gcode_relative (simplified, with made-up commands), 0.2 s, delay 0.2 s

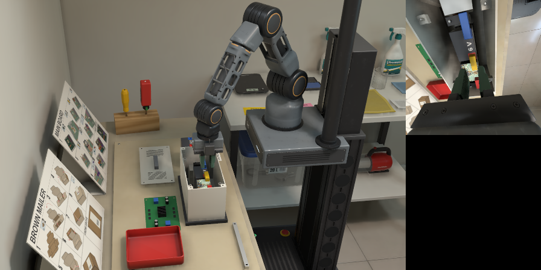R 383 234 985, 0 1 -100, -100 -1 0, 21. Base. Camera 595 1575 1920, -12 -84 -52, -99 13 2

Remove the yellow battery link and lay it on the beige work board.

G91 G1 X0.0 Y0.0 Z-6.0
